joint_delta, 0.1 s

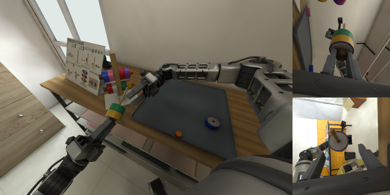R joints 84 54 -97 94 -18 63 -24, 408 -91 141, -27 92 -29, 38 -17 -91, 75. L joints 1 40 -42 120 -5 21 -61, 352 11 110, 43 -84 33, -26 23 94, 22. Torso joints 335. Base. Head -23 42. Camera 117 -33 415, 69 -29 -67, -39 -92 0

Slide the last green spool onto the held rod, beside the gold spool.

R537529497462443526513500 L502502501500498503499478 B500500500
